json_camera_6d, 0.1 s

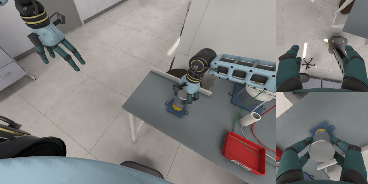R 218 22 590, 0 57 82, -48 -72 50, 44, tips 20 -30 130, 19 30 131, -19 30 131, -19 -31 131. L -276 -115 448, 0 58 82, 96 24 -17, 112, tips 19 66 131, 19 -66 131, -19 -66 131, -19 66 131. Base. Camera 616, 0 -58 -82
{"right": {"position": [0.218, 0.022, 0.590], "rotation": [-0.876, 0.395, -0.276, -0.482, -0.717, 0.503], "gripper": 0.044, "thumb": [0.020, -0.030, 0.130], "index": [0.019, 0.030, 0.131], "middle": [-0.019, 0.030, 0.131], "ring": [-0.019, -0.031, 0.131]}, "left": {"position": [-0.276, -0.115, 0.448], "rotation": [0.295, -0.780, 0.551, 0.956, 0.240, -0.171], "gripper": 0.112, "thumb": [0.019, 0.066, 0.131], "index": [0.019, -0.066, 0.131], "middle": [-0.019, -0.066, 0.131], "ring": [-0.019, 0.066, 0.131]}, "base": [0.000, 0.000, 0.000]}

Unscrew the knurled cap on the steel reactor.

{"right": {"position": [0.218, 0.022, 0.588], "rotation": [-0.992, 0.105, -0.072, -0.127, -0.811, 0.571], "gripper": 0.054, "thumb": [0.019, -0.036, 0.130], "index": [0.019, 0.036, 0.131], "middle": [-0.019, 0.036, 0.131], "ring": [-0.019, -0.037, 0.131]}, "left": {"position": [-0.276, -0.115, 0.448], "rotation": [0.295, -0.781, 0.550, 0.956, 0.240, -0.170], "gripper": 0.112, "thumb": [0.019, 0.066, 0.131], "index": [0.019, -0.066, 0.131], "middle": [-0.019, -0.066, 0.131], "ring": [-0.019, 0.066, 0.131]}, "base": [0.000, 0.000, 0.000]}
